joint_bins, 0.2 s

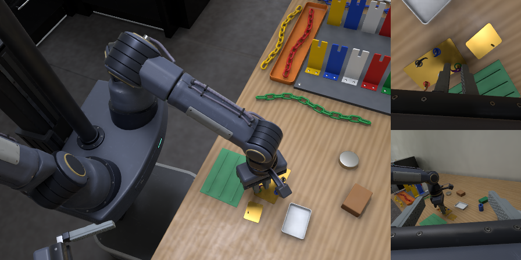R joints 38 -12 -20 119 70 87 63, 344 -338 1185, 78 62 -7, 61 -78 -13, 110. L joints -54 64 -50 75 29 64 139, 522 -28 918, 1 -1 -100, -76 -65 0, 18. Torso joints 501. Camera 582 -382 1752, -28 47 -83, 94 33 -13

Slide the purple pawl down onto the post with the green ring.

128 128 128 128 128 128 128 255 128 129 128 128 128 127 128 30 128
